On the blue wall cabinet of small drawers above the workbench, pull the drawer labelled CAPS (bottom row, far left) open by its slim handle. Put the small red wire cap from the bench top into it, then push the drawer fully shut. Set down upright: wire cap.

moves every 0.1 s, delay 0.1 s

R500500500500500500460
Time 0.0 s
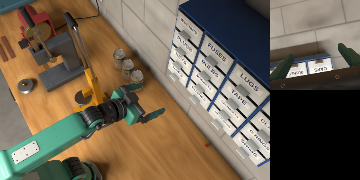C559 R513679352575541551443503582110

R501497501500500501460
R502492503500500502460
R506482508499500505464
R509470512498500508500
R512460516497500511500
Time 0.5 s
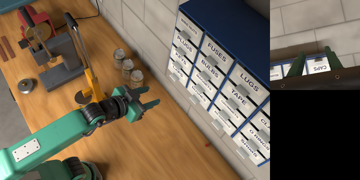C559 R514676353574544551443501582048

R513456517497500512500
R511461516497501511500
R509471512498501508500
R505482508499500505500
hold
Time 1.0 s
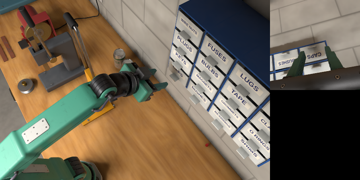C559 R519660359566557549443496582048

hold
R500500500500500500500
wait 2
R504503501
R509506502499500499500
R517513504498500499500
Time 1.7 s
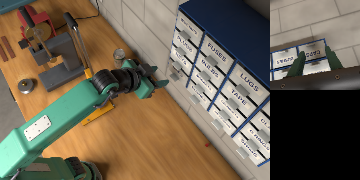C559 R520659360566558548443496582048

R523518506498500498500
R525520507498501499500
R523518507498500499500
R517513506
R512509505
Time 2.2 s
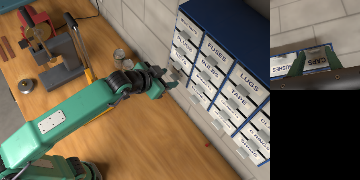C559 R528666362567558546444499583048

R507505503
hold
hold
R500500500500500500472
hold
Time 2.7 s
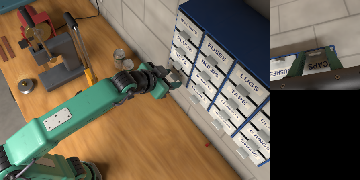C559 R531668364567558546444500583048

hold
hold
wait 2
R496500498
R492500495
R483500489
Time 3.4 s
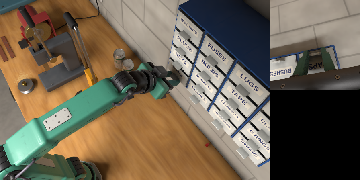C559 R530668363567558546444500583029

R475500484
R468500479
R465500477
R465500477
R468500478
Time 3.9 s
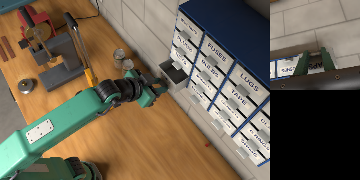C559 R520668356567558546444500583029

R474500483
R482500488
R490500494
R495500497500500500519
hold
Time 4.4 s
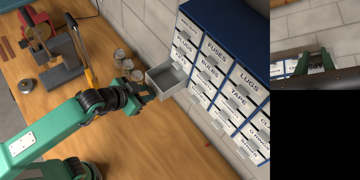C559 R511668350567558546444500583029

hold
R500500500
hold
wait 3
R496505497
R493511494
